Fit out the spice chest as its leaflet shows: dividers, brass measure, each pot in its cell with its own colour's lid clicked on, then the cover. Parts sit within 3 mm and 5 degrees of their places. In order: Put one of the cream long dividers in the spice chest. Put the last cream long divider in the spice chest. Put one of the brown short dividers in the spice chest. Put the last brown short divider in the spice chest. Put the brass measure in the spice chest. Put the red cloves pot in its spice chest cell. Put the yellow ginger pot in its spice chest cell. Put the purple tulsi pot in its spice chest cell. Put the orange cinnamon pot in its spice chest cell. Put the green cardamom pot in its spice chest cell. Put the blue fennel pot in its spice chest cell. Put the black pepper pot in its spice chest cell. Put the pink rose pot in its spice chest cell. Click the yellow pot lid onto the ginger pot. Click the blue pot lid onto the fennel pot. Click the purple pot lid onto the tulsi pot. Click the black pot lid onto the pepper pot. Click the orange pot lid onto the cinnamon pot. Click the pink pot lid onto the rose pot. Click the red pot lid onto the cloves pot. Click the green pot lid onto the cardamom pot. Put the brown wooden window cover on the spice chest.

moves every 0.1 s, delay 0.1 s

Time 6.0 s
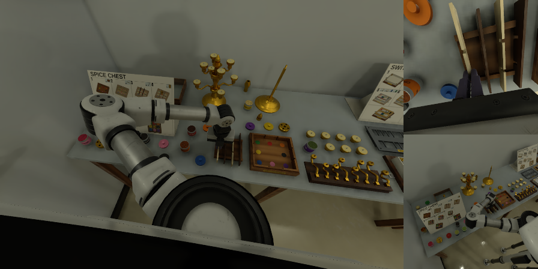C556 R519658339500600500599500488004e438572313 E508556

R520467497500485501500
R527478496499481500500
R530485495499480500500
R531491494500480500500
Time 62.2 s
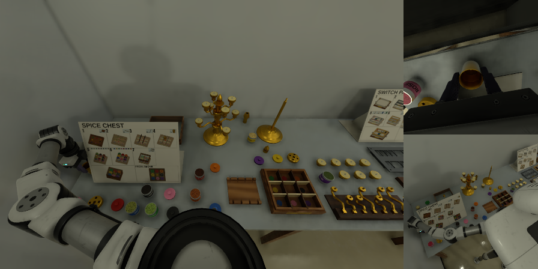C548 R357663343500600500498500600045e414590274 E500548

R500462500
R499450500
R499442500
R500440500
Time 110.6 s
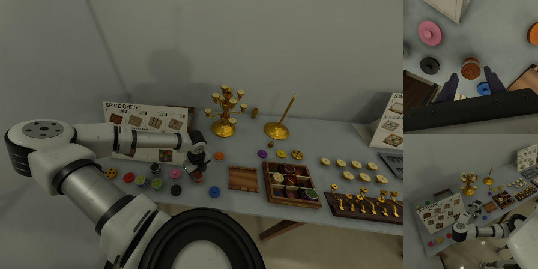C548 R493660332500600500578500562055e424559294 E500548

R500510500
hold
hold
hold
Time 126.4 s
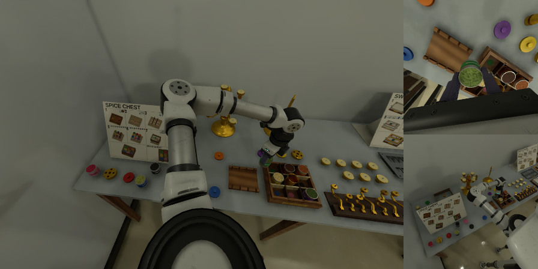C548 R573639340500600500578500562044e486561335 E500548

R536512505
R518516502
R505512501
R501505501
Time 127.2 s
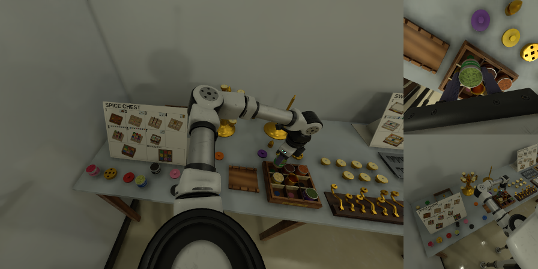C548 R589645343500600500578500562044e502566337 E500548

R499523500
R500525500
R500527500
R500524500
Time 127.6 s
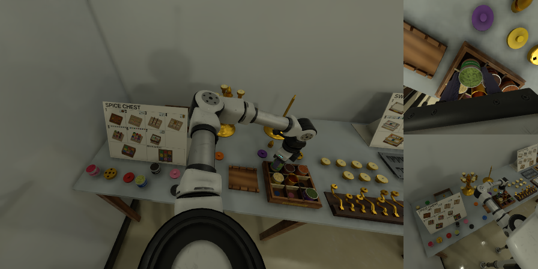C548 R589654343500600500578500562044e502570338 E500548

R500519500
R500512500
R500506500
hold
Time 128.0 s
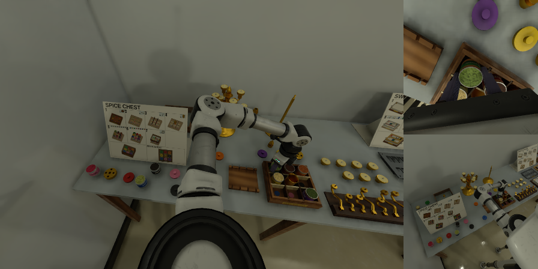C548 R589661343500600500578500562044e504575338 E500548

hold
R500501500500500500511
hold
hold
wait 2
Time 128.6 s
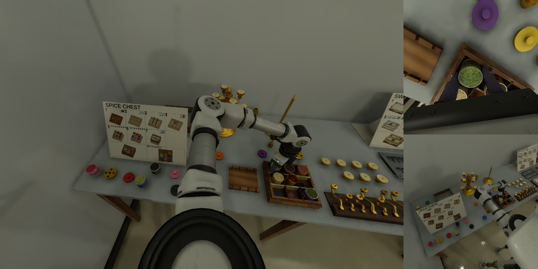C548 R589661343500600500578500562055e504575338 E500548

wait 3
R500491500
R498480500
R489468499
R477464498
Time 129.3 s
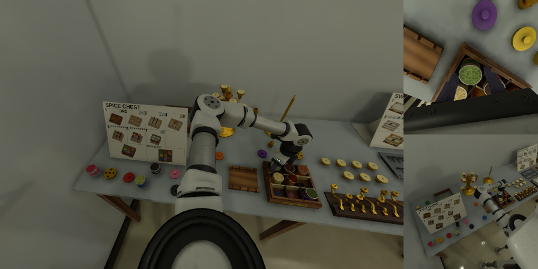C548 R589658343500600500578500562055e503573338 E500548

R461473497
R449487495
R441497494
R440499494
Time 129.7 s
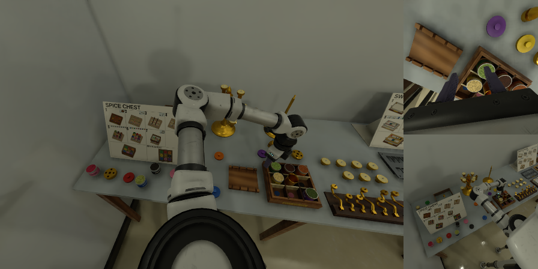C548 R575647341500600501578499562055e488565336 E500548

R440499494
R441500494
R441500494499500500500
R441500494
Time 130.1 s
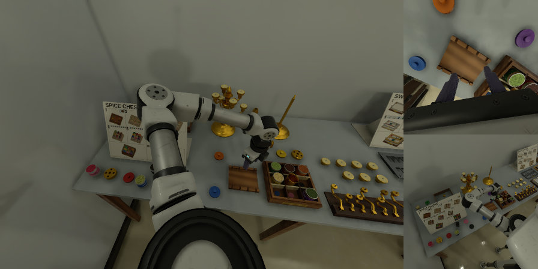C548 R551647339500600501578499562055e466561330 E500548

R441500494
R441500494
R441500494
R441500494
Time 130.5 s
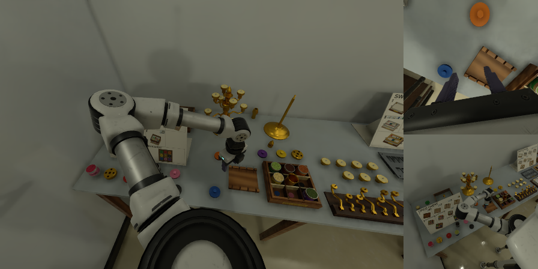C548 R527647336500600500578500562055e445558317 E500548

R441500494
R442499495500500500500
R442500495
R441500494
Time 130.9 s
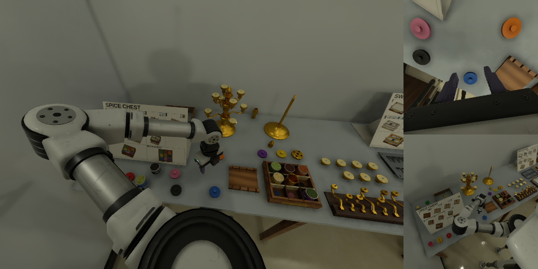C548 R503647334500600500578500562055e428554298 E500548

R440500494
R441500494
R441501495
R441501495
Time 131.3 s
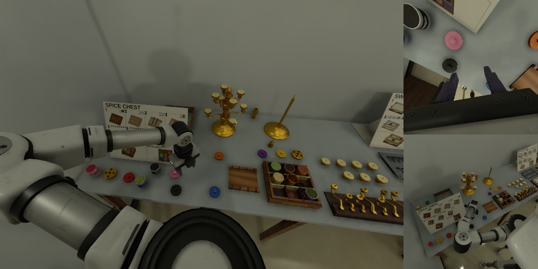C548 R479647331500600500578500562055e418552276 E500548

R441500495
R441500494
R440500494e494504461
R441501494
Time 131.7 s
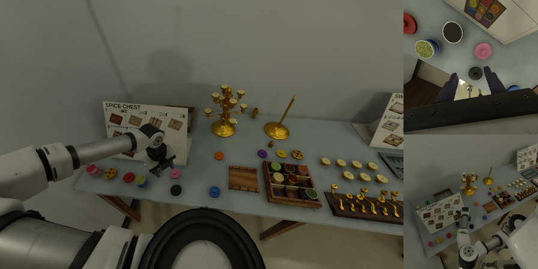C548 R455647329500600500578500562055e414551258 E500548

R443503495
R448506495
R464512497
R482516498
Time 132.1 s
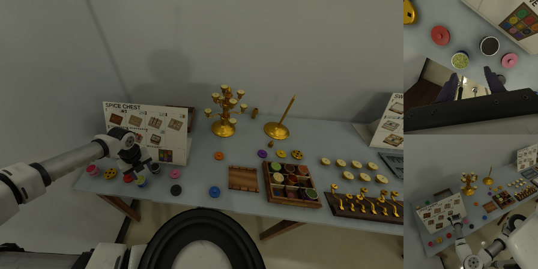C548 R432648326500600500578500562055e412554246 E500548

R495512500
R499505500
hold
hold
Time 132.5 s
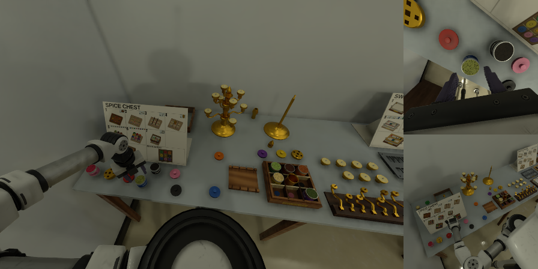C548 R428653325500600500578500562055e412557246 E500548

R500506500
R500513500
R500521500
R500524500
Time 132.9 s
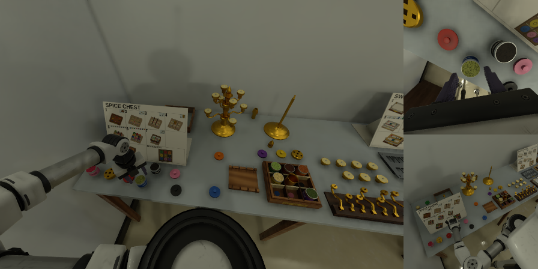C548 R427656325500600500578500562055e411558246 E500548

R501523500
R500517500
R501509500
R500503500
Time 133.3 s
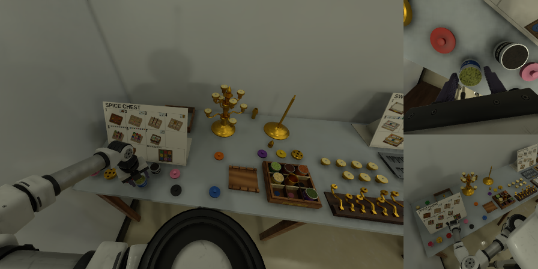C548 R427664325500600500578500562055e410563248 E500548

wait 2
R500500500500500500460
R500500500500500500460
R500500500500500500460
R500500500500500500460
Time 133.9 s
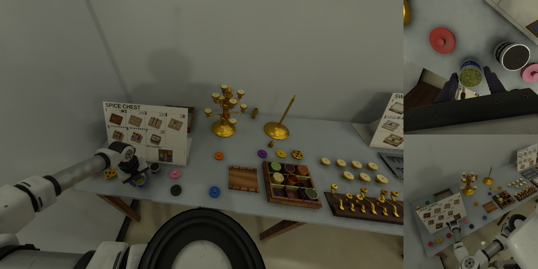C548 R428664326500600500578500562047e410563249 E500548

R500500500500500500490
R500500500500500500490
R500500500500500500490
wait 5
R500490500
R500479500
R501462500
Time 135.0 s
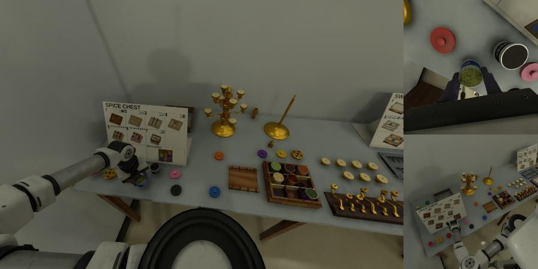C548 R428662325500600500578500562044e410563248 E500548

R506452499
R519451499
R536459498500501500500e504484494
R550473497e500499501
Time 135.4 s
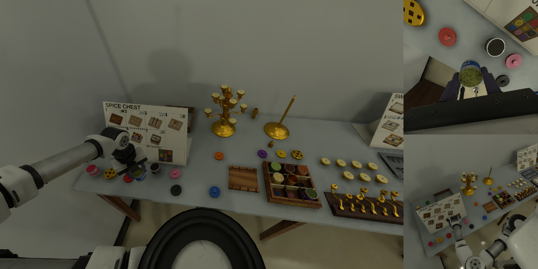C548 R433644325500600500578500562044e413552245 E500548

R557485496500501499500
R560495496500502499500
R561498496
R561500495500502500500
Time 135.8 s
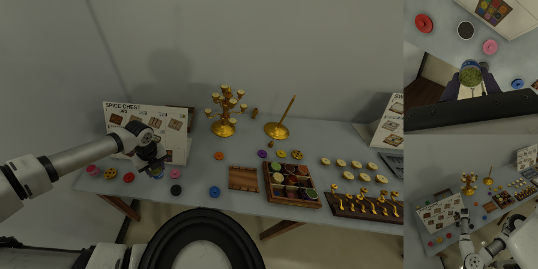C548 R455639324500600500580500560044e413551249 E500548

R561500495
R561500495500502499500
R561499495
R561499495500502499500
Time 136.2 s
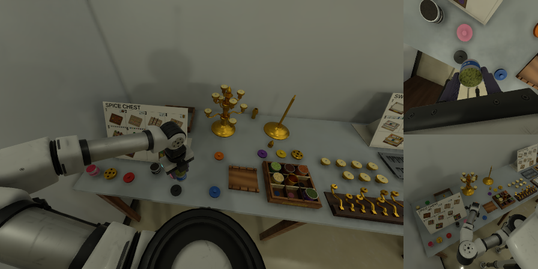C548 R480639322500600501581500559044e415549265 E500548

R561500495
R561500495499502500500
R561500495
R561500495500502500500
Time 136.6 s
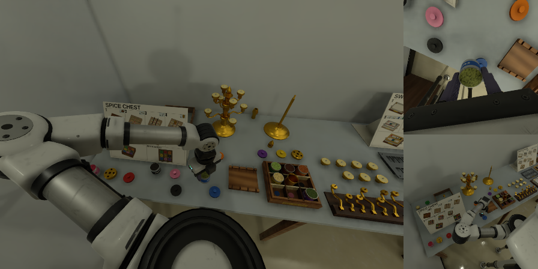C548 R505639320499600500582500557044e424550288 E500548

R560500495
R560500496500502499500
R560500496
R561500495500502500500
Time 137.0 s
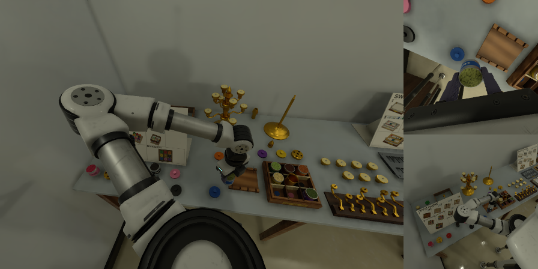C548 R529639319500600500584500555044e442551312 E500548

R561500495
R561500496500502500500
R560500496
R560500496500502499500
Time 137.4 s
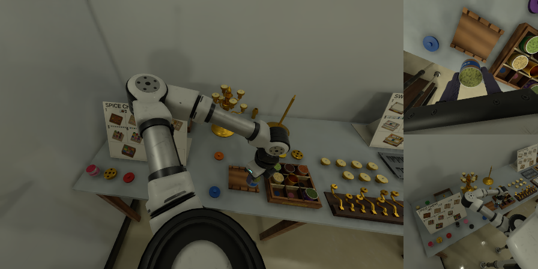C548 R554639317499600500585501553044e466554328 E500548

R560501495
R559503496500501500500
R554506496
R537512498501501500500
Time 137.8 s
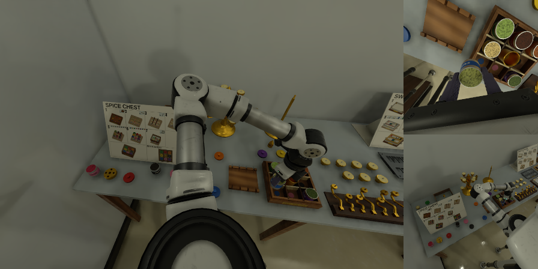C548 R578640315499600500586501552044e491557335 E500548

R518517499
R505513500
hold
hold
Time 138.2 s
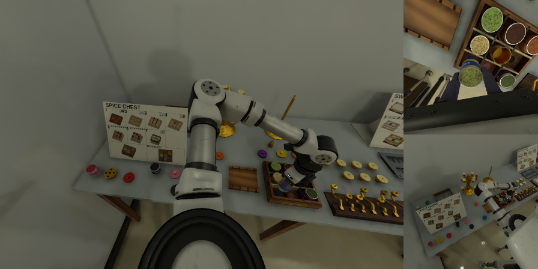C548 R586645315500600500586500551044e503561336 E500548

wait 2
R500507500
R500515499
R499523498
R499526499
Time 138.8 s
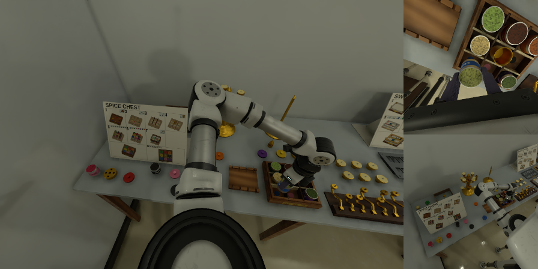C548 R585648315500600500586500551044e503563337 E500548

R499527499
R500525500
R500520500
R500513500
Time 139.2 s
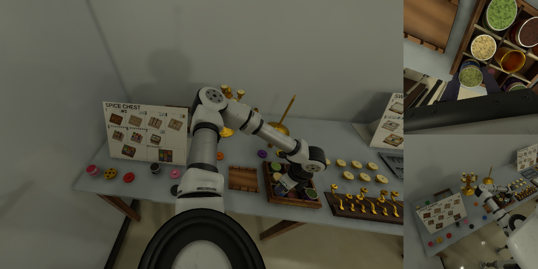C548 R585658315500600500586500551044e505568337 E500548

hold
hold
R500500500
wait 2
R500500500499500500511
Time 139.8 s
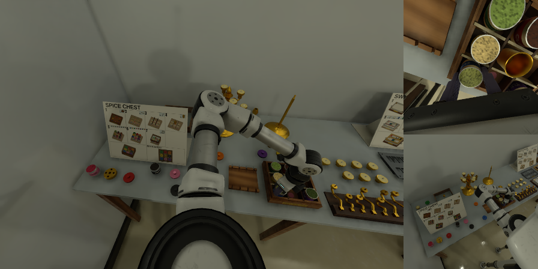C548 R585661315500600501586500551044e505570338 E500548

hold
hold
hold
hold
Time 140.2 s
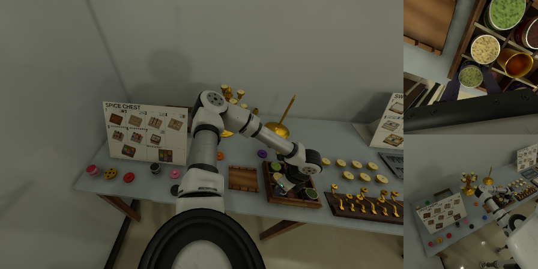C548 R585661315500600500586500551048e505571338 E500548

hold
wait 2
R500491500
R499481501
R491469503
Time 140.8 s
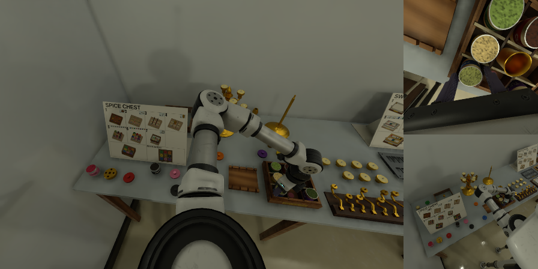C548 R585659315500600500586500551055e505570337 E500548

R479465504
R463472508500499500500
R451486510
R444496511500498500500
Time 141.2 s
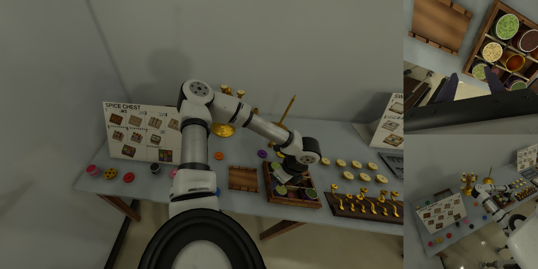C548 R575648317500600500586500552055e495562337 E500548

R443499511500498500500
R443499511500498500500
R443500511
R442500511500499500500
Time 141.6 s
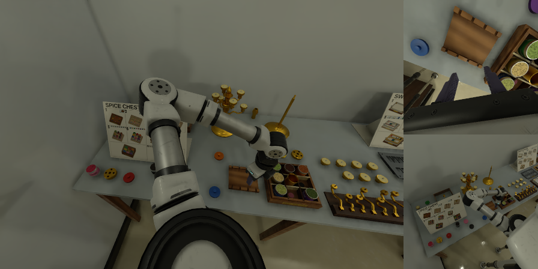C548 R552647321500600500584500554055e471558331 E500548

R442500512500498500500
R443500512
R443500511500498500500
R443500511
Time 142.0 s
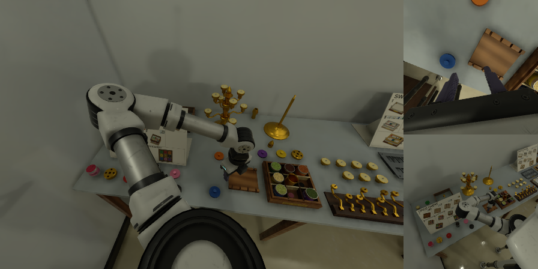C548 R528647326501600500583499555055e448554318 E500548

R443500512500498501500
R443500512500498501500
R443500512
R443500512500498500500
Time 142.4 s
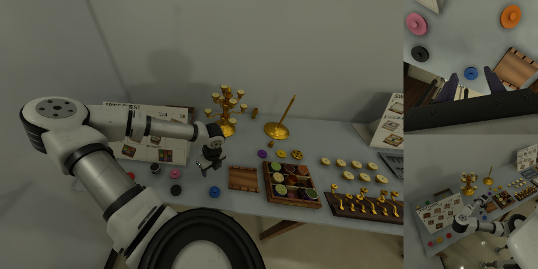C548 R505647330500600500582500558055e432551301 E500548

R443500512500498500500
R442501512500498500500
R442501512
R442501512500498501500
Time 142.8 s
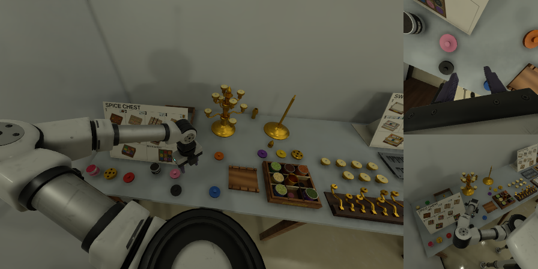C548 R482647334501600500580499559055e421550283 E500548

R443500511
R443500511500498501500
R443501512
R445503511500499500500
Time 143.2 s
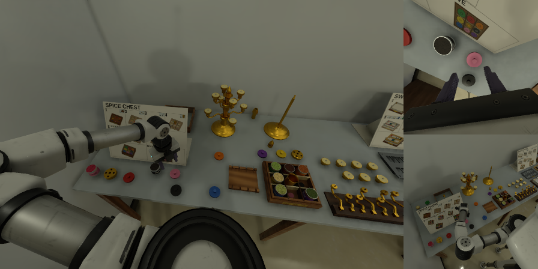C548 R459647339500600500579500561055e417550271 E500548

R449506510500499500500
R465512507
R483516504
R496512501
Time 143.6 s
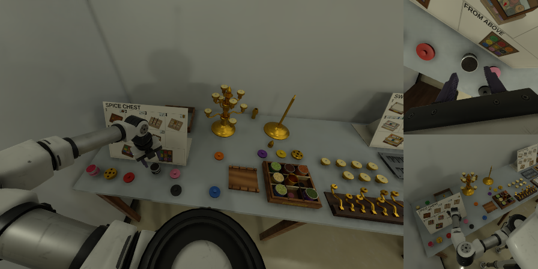C548 R441650342501600500578500562055e414554265 E500548

R499505500
hold
hold
hold
R501506501
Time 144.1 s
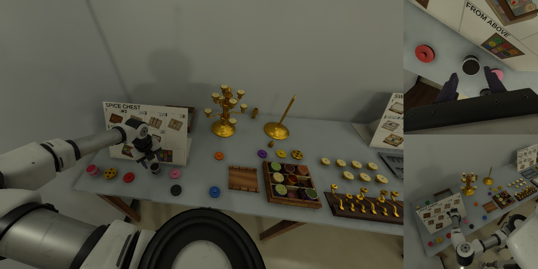C548 R441653342500600500578500562055e414556266 E500548

R501512501
R501521501
R500525500
R500523499
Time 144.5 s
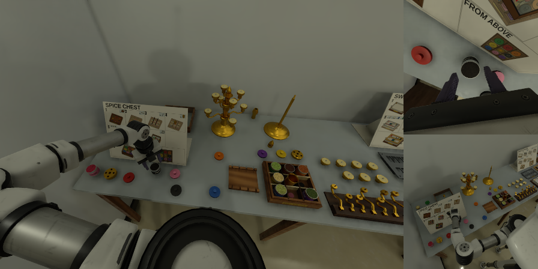C548 R441657343500600500578500562055e413558267 E500548

R500517500
R500509500
hold
hold
